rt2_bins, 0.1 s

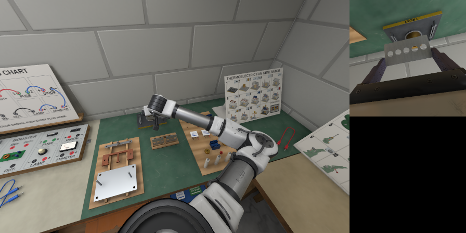R 791 12 123, 67 9 -74, -13 99 0, 107. Base. Camera 252 -12 591, 72 -11 -69, -15 -99 0

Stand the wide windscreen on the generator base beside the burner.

0 145 135 130 129 126 129 28 128 128 128
